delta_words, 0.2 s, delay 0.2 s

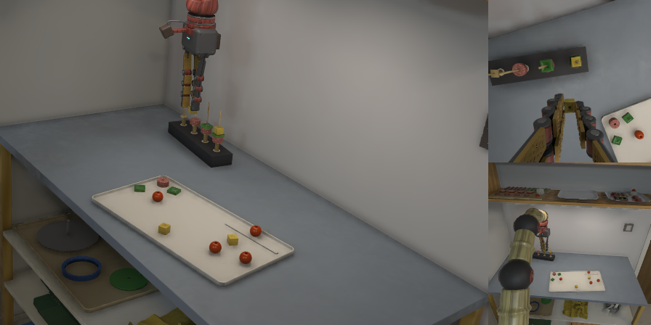R -57 536 1565, 0 100 -1, 44 -1 -90, 16. Base. Camera 691, 5 40 92, 99 -12 0

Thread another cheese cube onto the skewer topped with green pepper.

R right 36 up 36 away 60 tipaway 1 ccw 6 close 4 B500500500
